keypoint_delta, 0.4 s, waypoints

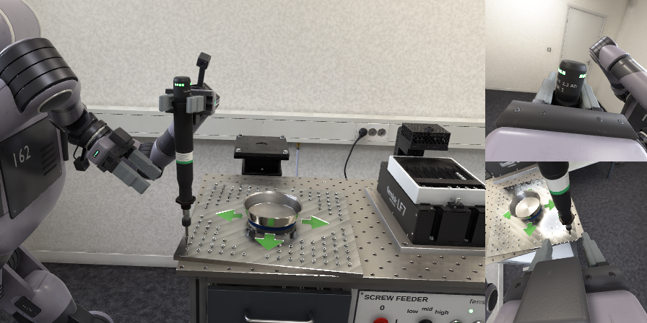R -188 356 802, 77 62 -12, -15 0 -99, 60. L -115 181 750, -15 -17 -97, -99 0 15, 41. Camera 526, 1 36 93, 100 -3 0

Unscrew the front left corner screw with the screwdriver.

R500501500 L502502498509500499491500501
